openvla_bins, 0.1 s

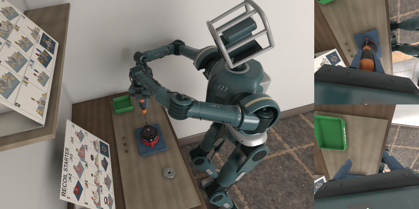R -78 -115 1441, 9 74 67, 83 -42 36, 92. L -74 2 1204, 8 73 68, 97 11 -23, 29. Base. Camera 1030, -10 -74 -67

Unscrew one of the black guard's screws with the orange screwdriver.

128 128 128 128 128 128 214 128 128 129 123 100 102 1 128 128 128
